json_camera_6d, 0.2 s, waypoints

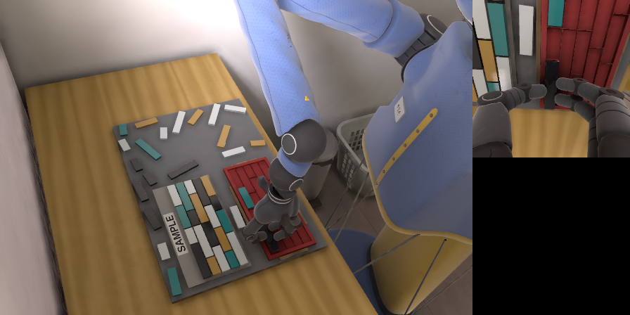R 83 201 1148, -9 64 76, 91 -25 32, 14, tips 0 -19 159, 15 17 160, -15 17 160. Base. Camera 1033, 9 -64 -76
{"arm": {"position": [0.083, 0.201, 1.148], "rotation": [-0.398, -0.727, 0.559, 0.913, -0.254, 0.320], "gripper": 0.014, "thumb": [0.000, -0.019, 0.159], "index": [0.015, 0.017, 0.160], "middle": [-0.015, 0.017, 0.160]}, "base": [0.000, 0.000, 0.000]}

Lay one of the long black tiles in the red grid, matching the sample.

{"arm": {"position": [0.084, 0.204, 1.150], "rotation": [-0.398, -0.727, 0.559, 0.913, -0.254, 0.320], "gripper": 0.000, "thumb": [0.000, -0.015, 0.156], "index": [0.015, 0.014, 0.159], "middle": [-0.015, 0.014, 0.159]}, "base": [0.000, 0.000, 0.000]}
